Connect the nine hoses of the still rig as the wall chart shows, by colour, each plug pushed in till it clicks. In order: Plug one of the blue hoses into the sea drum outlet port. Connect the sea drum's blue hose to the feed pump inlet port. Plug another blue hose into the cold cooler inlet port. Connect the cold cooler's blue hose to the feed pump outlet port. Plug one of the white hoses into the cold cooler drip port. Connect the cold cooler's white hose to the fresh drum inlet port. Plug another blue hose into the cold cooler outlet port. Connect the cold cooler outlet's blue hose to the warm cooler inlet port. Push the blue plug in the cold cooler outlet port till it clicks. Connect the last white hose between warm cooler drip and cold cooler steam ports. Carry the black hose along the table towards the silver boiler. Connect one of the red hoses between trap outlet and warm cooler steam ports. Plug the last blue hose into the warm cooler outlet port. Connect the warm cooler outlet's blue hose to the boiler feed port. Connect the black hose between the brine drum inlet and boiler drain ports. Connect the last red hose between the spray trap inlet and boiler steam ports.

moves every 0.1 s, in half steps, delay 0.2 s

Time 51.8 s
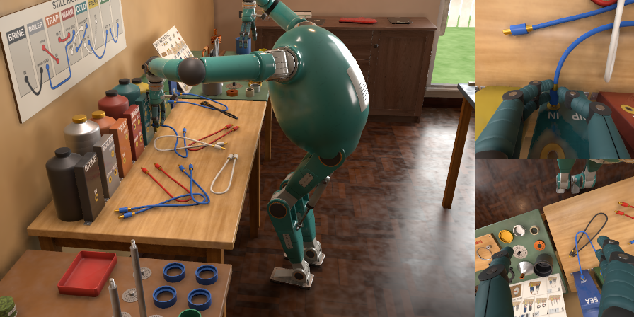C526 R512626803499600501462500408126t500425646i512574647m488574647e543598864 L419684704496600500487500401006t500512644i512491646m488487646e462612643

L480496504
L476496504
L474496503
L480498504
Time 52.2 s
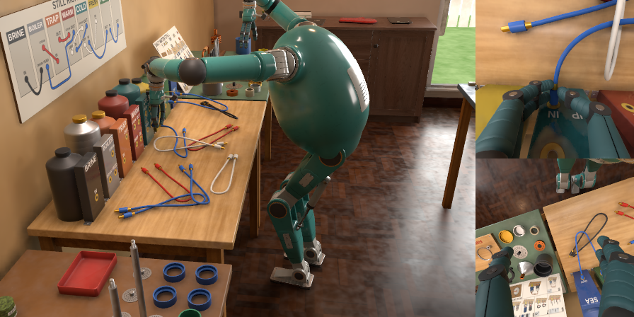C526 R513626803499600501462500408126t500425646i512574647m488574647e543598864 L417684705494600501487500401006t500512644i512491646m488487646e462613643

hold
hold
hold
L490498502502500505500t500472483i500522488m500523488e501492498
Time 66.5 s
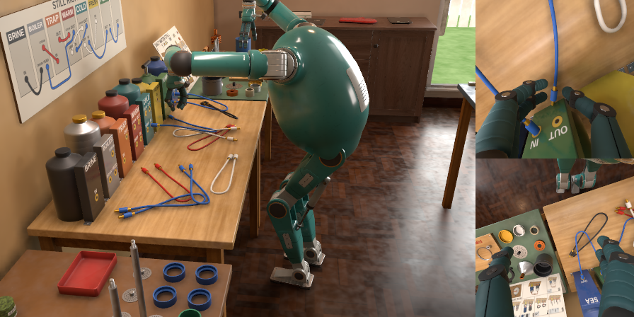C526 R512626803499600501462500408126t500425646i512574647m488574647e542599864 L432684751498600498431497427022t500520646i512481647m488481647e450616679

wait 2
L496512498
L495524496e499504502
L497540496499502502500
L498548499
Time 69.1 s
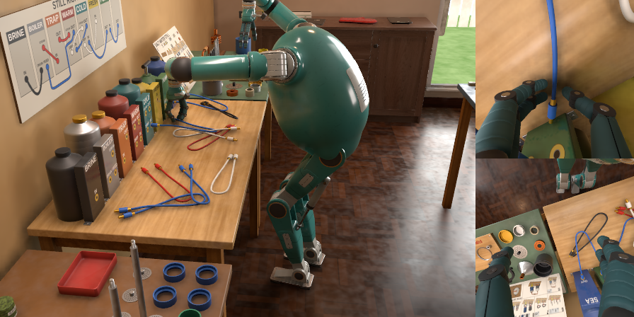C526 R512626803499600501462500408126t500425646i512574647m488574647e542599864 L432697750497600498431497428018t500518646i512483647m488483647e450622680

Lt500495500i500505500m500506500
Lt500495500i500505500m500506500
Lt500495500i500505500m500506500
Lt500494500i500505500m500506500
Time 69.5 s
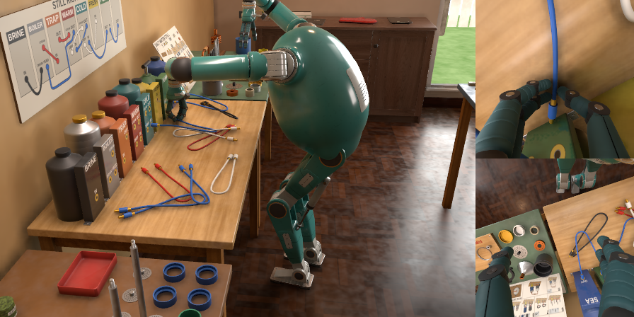C526 R512626803499600501462500408126t500425646i512574647m488574647e542599864 L432697750497600498431497428006t500512646i512488647m488489647e450622680

Lt500493499i500506499m500507499
Lt500498499i500507499m500508499
Li500508499m500504498
hold
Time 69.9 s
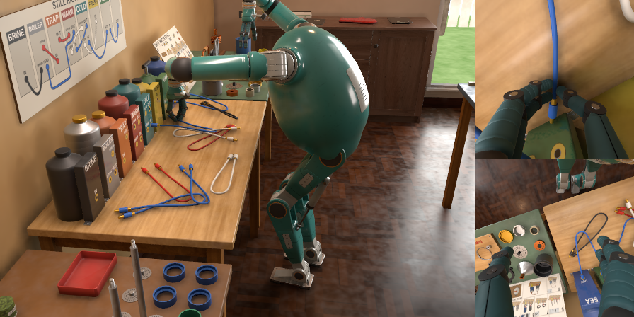C526 R512626803499600501462500408126t500425646i512574647m488574647e542599864 L432697750497600498431497428004t500511647i512490648m488490648e450622680

Li500508498
Lt500492497i500506498m500507498
Lt500486494i500510495m500511495
Lt500481491i500513493m500515493
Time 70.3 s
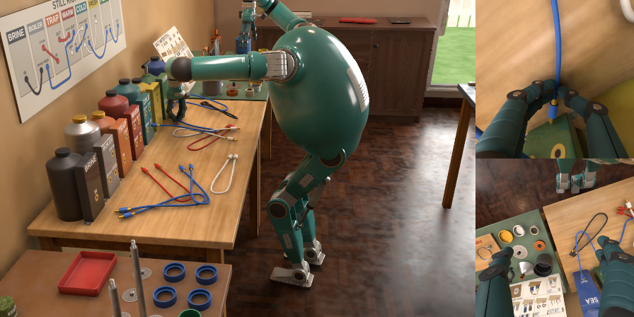C526 R512626803499600501462500408126t500425646i512574647m488574647e542599864 L432697750498600498431497428004t500513647i512493648m488491648e450622680

Lt500480491i500514493m500516493
L499496497
L502482496
L517470488500504500500t500483492i500513494m500514494
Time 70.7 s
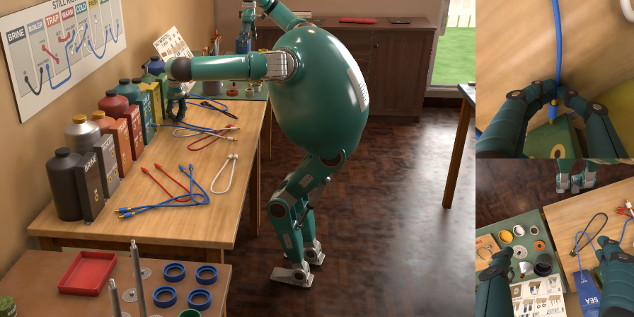C526 R512626803499600501462500408126t500425646i512574647m488574647e542599864 L432697750498600498431497428003t500512647i512492648m488491648e450622680

L545474471500514500500t500487495i500509496m500510496
L565486463500526500500t500489496i500508497m500508497
L565500467498534499500
L551514478498530499500
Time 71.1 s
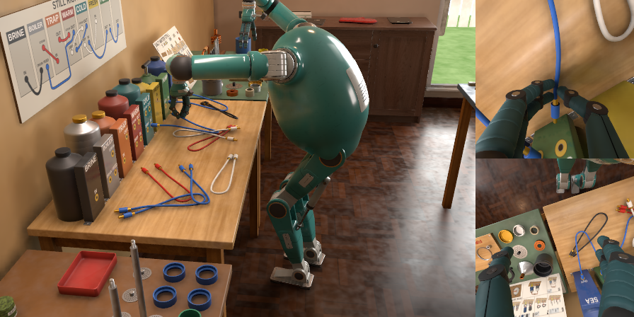C526 R512626803499600500462500408126t500425646i512574647m488574647e542599864 L438692746497600498425496434003t500512647i512492648m488492648e451619676

L525524490499518497500
L508522497m500509496
L503514499
L501508498500500500500
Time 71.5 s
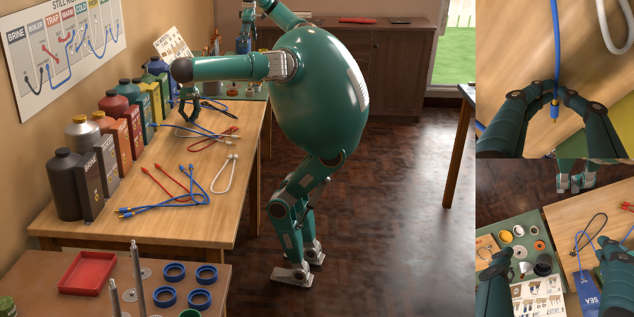C526 R512626803499600500462500408126t500425646i512574647m488574647e542599864 L447695742498600498414497448003t500512647i512492648m488492648e451620670

L500502500
hold
hold
hold
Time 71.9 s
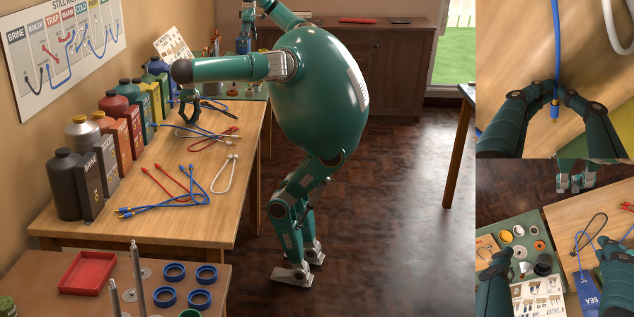C526 R512626803499600501462500408126t500425646i512574647m488574647e542599864 L447696742498600498414497448003t500512647i512492648m488492648e451620670

Lt500494496i500504497m500504497
Lt500505498i500493499m500493499
Lt500514499i500483499m500483499
Lt500516499i500481499m500482499
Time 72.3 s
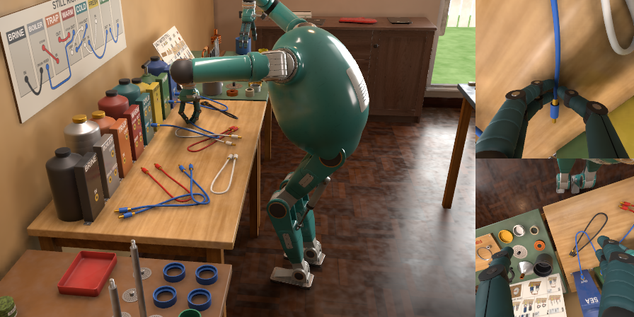C526 R512626803499600501462500408126t500425646i512574647m488574647e542599864 L447696742498600498415497448005t500513646i512491647m488491647e451620670

Li500485500
Lt500506500i500493500m500493500
hold
hold
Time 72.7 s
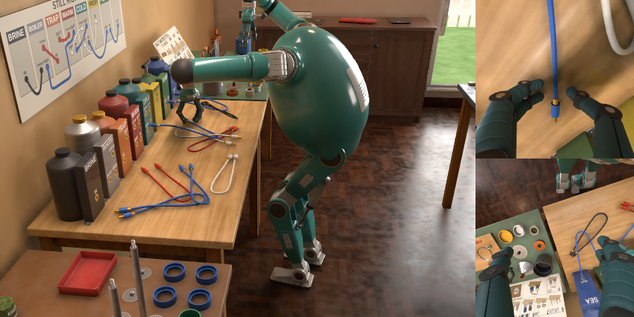C526 R512626803499600501462500408126t500425646i512574647m488574647e542599864 L447696742498600498414497448036t500528645i512474646m488474646e451620670

L500496500e500490500
L500492500
L500482500
L500474500
L500468500
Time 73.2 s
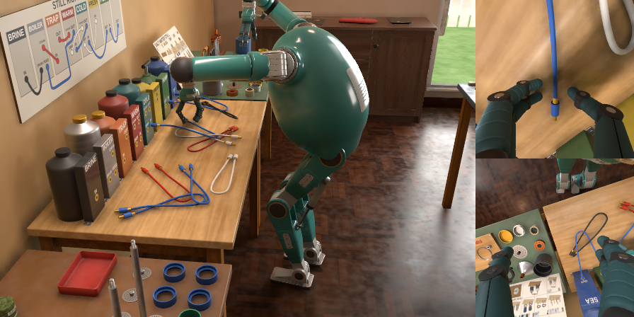C526 R512626803499600501462500408126t500425646i512574647m488574647e542599864 L447695742498600498414497448038t500529646i512473647m488473647e451618670

L500466500
L500472500
L500478500
L500488500
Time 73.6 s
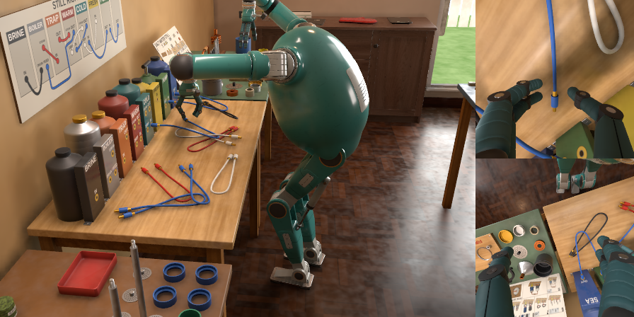C526 R512626803499600501462500408126t500425646i512574647m488574647e542599864 L447688742497600498414497448038t500529646i512473647m488473647e452615669

hold
L500500500
hold
L499500502t500497500i500502500m500503500
L496498509502498501500t500495500i500505500m500505500
L490496520503498504500t500495500m500505500
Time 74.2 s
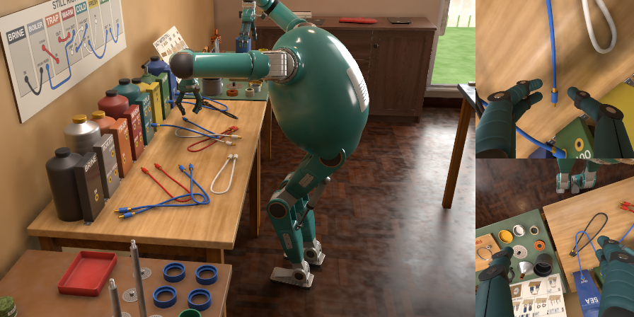C526 R512626803499600501462500408126t500425646i512574647m488574647e542599864 L447686742497600498414497448038t500529646i512473647m488473647e452614669

L483494530503496504500t500499500i500501500m500501500
L480492537504494506500t500495499i500504499m500504499
L482492531504494506500t500498500i500501500m500501500
L489494522503496504500t500493498i500505499m500506499
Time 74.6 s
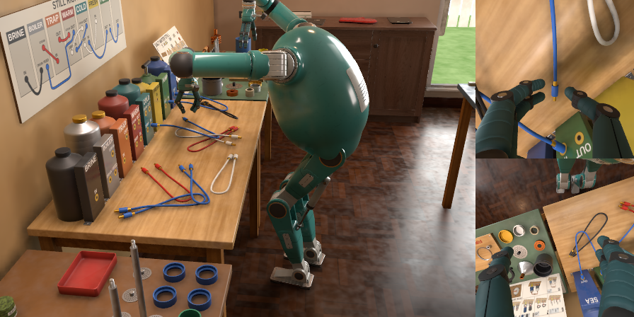C526 R512626803499600501462500408126t500425646i512574647m488574647e542599864 L445685746496600500416496447030t500524646i512477647m488477647e451615672

L495496511t500500501i500501500m500500501
L497498505t500501500
Li500499501
Lm500499500
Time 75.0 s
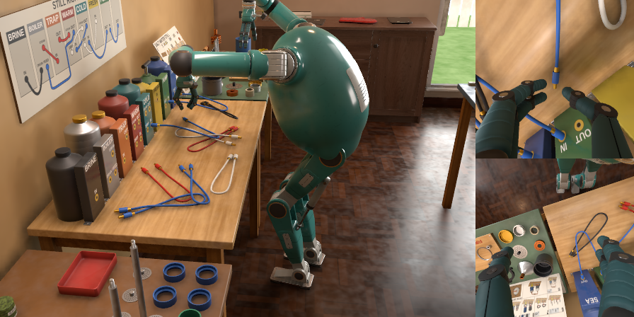C526 R512626803499600501462500408126t500425646i512574647m488574647e542599864 L442683751493600501417495444023t500520645i512480646m488480646e451615676

hold
hold
L501510489
L503524481
L504544482500502500500e501514485
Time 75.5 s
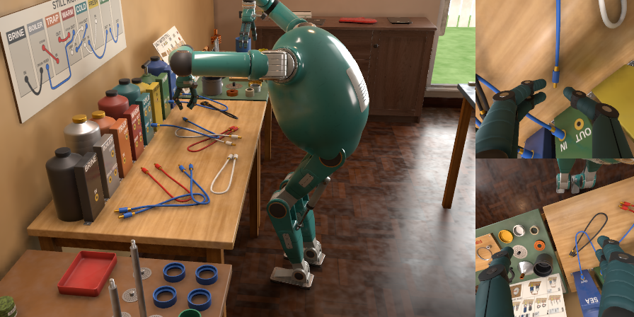C526 R512626803499600500462500408126t500425646i512574647m488574647e542599864 L442684750493600501417495444026t500522645i512479647m488479647e451615676

L503556488e500520491
L501550494500502500500
L500536500
L500520500
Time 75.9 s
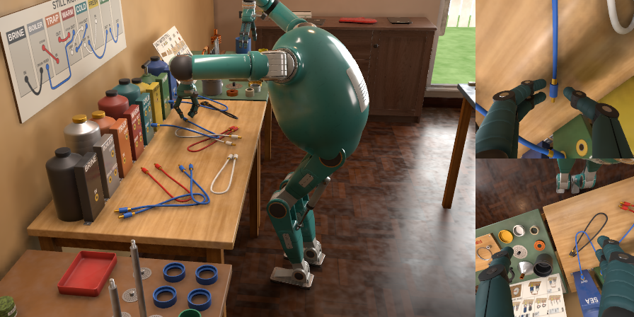C526 R512626803499600501462500408126t500425646i512574647m488574647e542599864 L443695747493600501417495445026t500522645i512479647m488479647e451619674

L500508500
hold
hold
Lt500497501i500503501m500505500
Lt500496501i500504501
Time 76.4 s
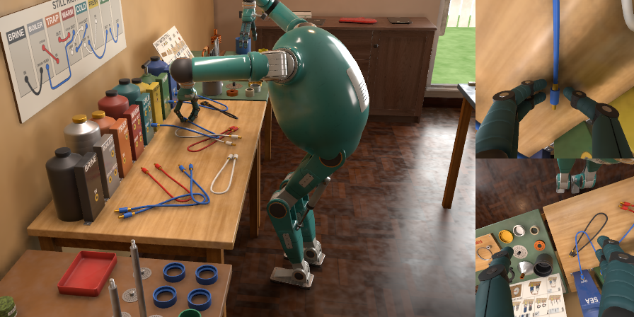C526 R512626803499600501462500408126t500425646i512574647m488574647e542599864 L443697748493600502416495445026t500522645i512480646m488479647e451621674

Lt500496500i500504500m500506499
Lt500494500i500505500m500506500
Lt500494500i500505500m500505500
Li500505500m500505500
Lt500500499m500501500
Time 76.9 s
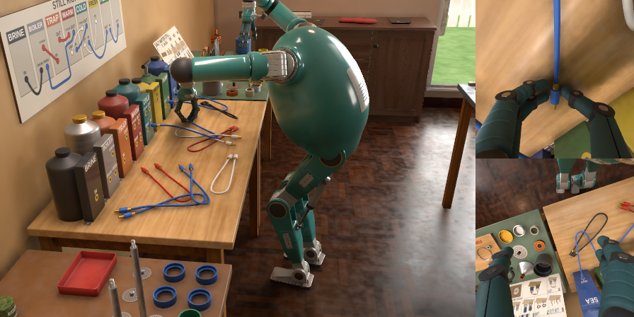C526 R512626803499600501462500408126t500425646i512574647m488574647e542599864 L443697748493600502417495445015t500517646i512483646m488485647e451621674

Li500505500
hold
Li500504500
Li500504500
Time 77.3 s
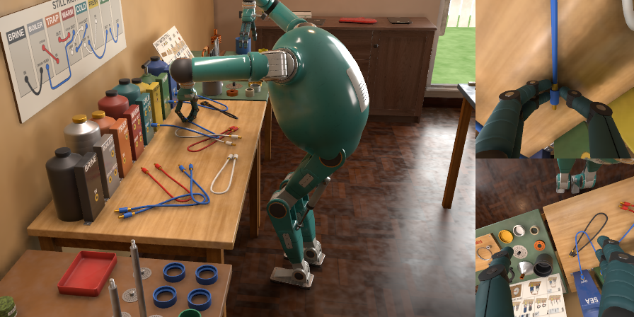C526 R512626803499600501462500408126t500425646i512574647m488574647e542599864 L443697748493600502416495445012t500516645i512488646m488486647e451621674

Lt500501500i500504500
Lt500496499i500502499m500504498
Lt500489496i500507497m500510496
Lt500482492i500511494m500515494
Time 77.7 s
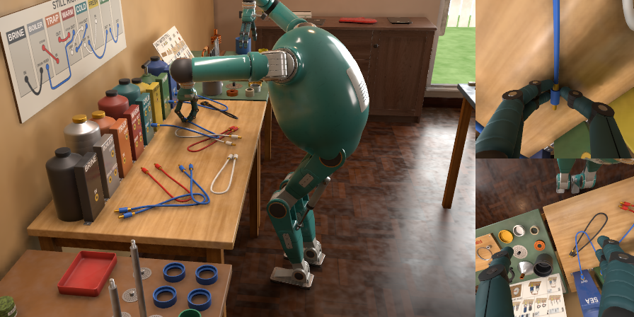C526 R512626803499600501462500408126t500425646i512574647m488574647e542599864 L443697748493600502417495445012t500517645i512491646m488486647e451621674

Lt500481491i500513494m500515494
Lt500482492
hold
hold
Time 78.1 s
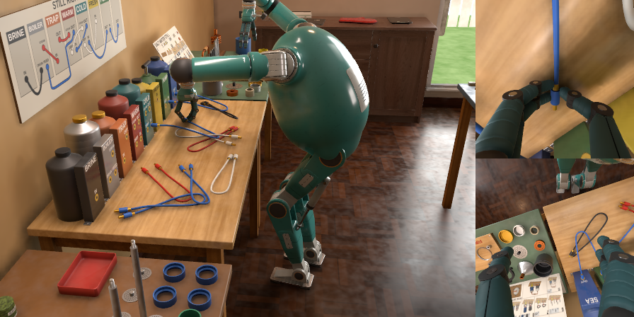C526 R512626803499600501462500408126t500425646i512574647m488574647e542599864 L443697747493600501417495445008t500515644i512491645m488488646e451621674

L501486498t500478489i500516493m500518492
L507466499500498500500t500477488i500517492m500519491
L521446502501484498500
L533436505501466498500t500477488
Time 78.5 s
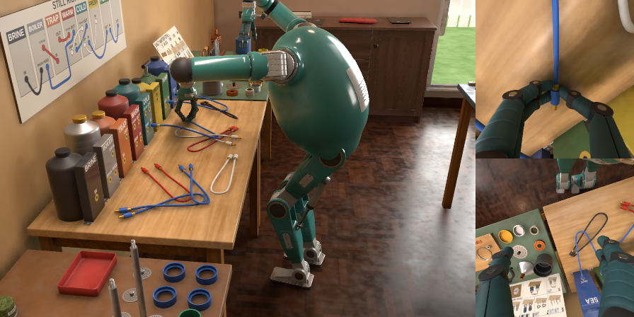C526 R512626803499600501462500408126t500425646i512574647m488574647e542599864 L444694747493600501417495445007t500514644i512491646m488488646e451619673

L518432522502446496500e500464522
L492438543503432495500
L467464549503432495500
L453494542502436496500
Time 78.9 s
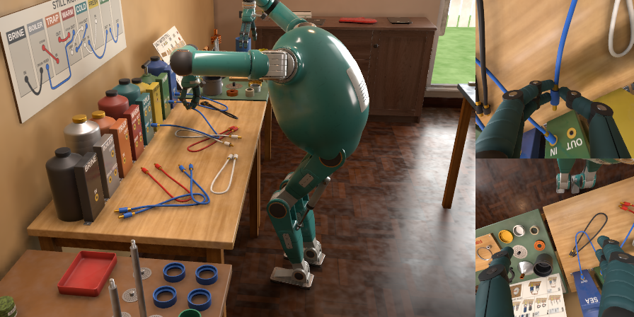C526 R512626803499600501462500408126t500425646i512574647m488574647e542599864 L447679752495600500443498418007t500514644i512491646m488488646e451612678

L452516525502450496500
L459526511503464499500
L471526504502478501500
L481518502502488501500
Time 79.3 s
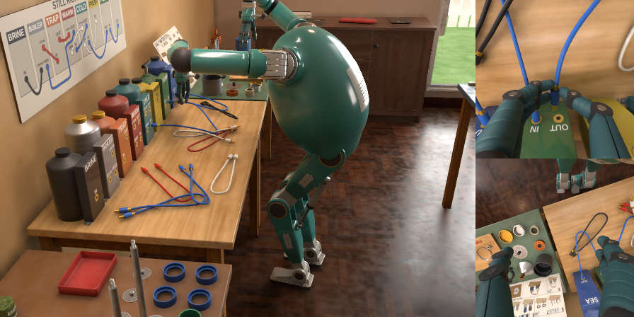C526 R512626803499600501462500408126t500425646i512574647m488574647e542599864 L437681758498600500479500402007t500514644i512491646m488488646e450615685

L490510502502494501500
L495504502
L497500501500498500500
L500500500
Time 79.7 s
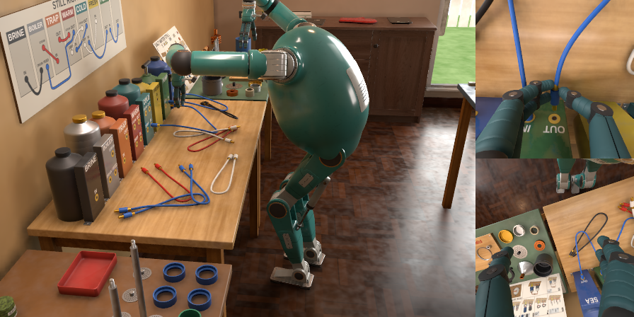C526 R512626803499600501462500408126t500425646i512574647m488574647e542599864 L434684759497600501485500401007t500514644i512491646m488488646e450617685

hold
hold
hold
L494500499498502499500
L487500500499502497500
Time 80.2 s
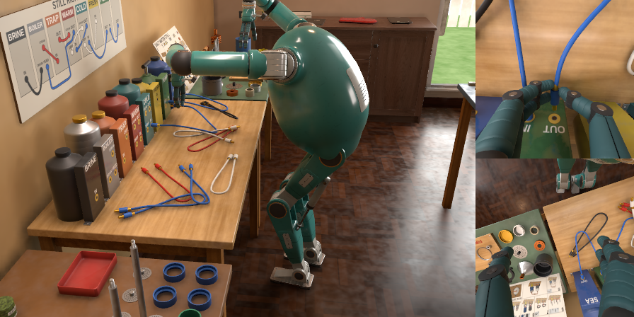C526 R512626803499600501462500408126t500425646i512574647m488574647e542599864 L434684759497600501486500401007t500514644i512491646m488488646e450617686

L481500502
L479500501
L481500502
L483500503e500494509
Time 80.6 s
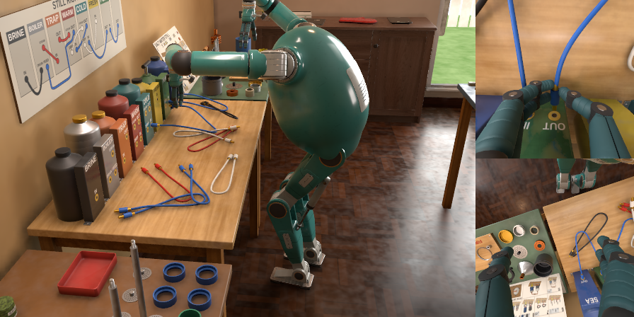C526 R512626803499600501462500408126t500425646i512574647m488574647e542599864 L431684759498600500485500401007t500514644i512491646m488488646e450617687

L486500502
L488500503
L493500501
hold
